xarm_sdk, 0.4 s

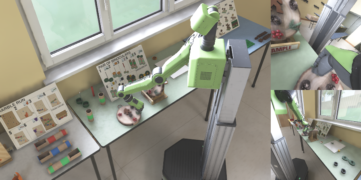R 444 -98 36, -2 -12 -99, -97 23 -1, 1, tips 16 35 124, 16 58 126, 7 45 63, -10 43 56. Base. Camera 182 1133 1480, 16 -70 -70, -98 -17 -6
arm.set_servo_cartesian([443.9, -97.5, 36.5, -179.4, -7.2, -103.1])
arm.set_gripper_position(10)
arm.move_thumb(15.6, 35.3, 124.4)
arm.move_index(16.3, 57.7, 125.7)
arm.move_middle(6.7, 45.2, 62.6)
arm.move_ring(-10.1, 42.9, 56.2)
base.move(0.0, 0.0, 0.0)

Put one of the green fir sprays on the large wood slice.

arm.set_servo_cartesian([444.1, -97.6, 37.6, -179.3, -7.3, -103.1])
arm.set_gripper_position(66)
arm.move_thumb(15.4, 30.5, 123.7)
arm.move_index(15.2, 63.0, 125.2)
arm.move_middle(6.7, 45.2, 62.5)
arm.move_ring(-10.0, 43.0, 56.2)
